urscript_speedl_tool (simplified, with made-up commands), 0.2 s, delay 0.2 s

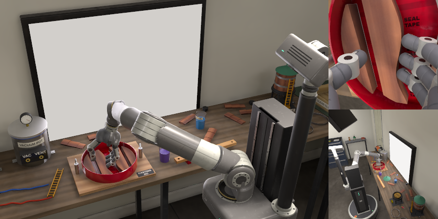R -298 1159 1478, -32 95 -5, 93 33 16, 49, tips 0 -37 176, 30 35 178, 0 35 178, -30 35 178. Base. Camera 1226, 0 51 86, 100 -1 0

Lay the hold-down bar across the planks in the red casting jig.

speedl(in_tool([-0.001, -0.006, 0.002, 0.00, 0.00, 0.00]), a=5)
rq_move(174)
set_thumb([0.000, 0.000, 0.000])
set_index([0.000, 0.000, 0.000])
set_middle([0.000, 0.000, 0.000])
set_ring([0.000, 0.000, 0.000])
set_base([0.000, 0.000, 0.00])
